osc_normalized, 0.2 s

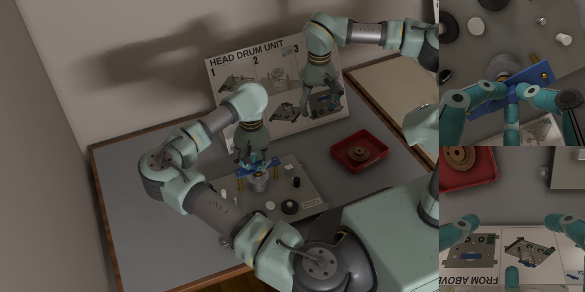R 572 -98 176, 0 0 -100, 54 84 0, 80, tips 0 -48 146, 42 24 146, -42 24 147. L 485 139 121, 1 0 -100, 5 100 0, 11, tips 0 13 145, 12 -7 145, -12 -7 145. Base. Camera -284 462 1066, 66 -20 -72, -38 -92 -9

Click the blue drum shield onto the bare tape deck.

[0.000, 0.000, 0.000, 0.000, 0.000, 0.000, -0.13, 0.000, 0.000, 0.000, 0.000, 0.000, 0.000, 0.000, 0.000, 0.000, -0.001, 0.000, -0.025, 0.000, 0.000, 0.000, 1.00, 0.000, -0.022, -0.015, -0.001, 0.017, -0.009, 0.005, 0.020, -0.009, 0.000, 0.000, 0.000]
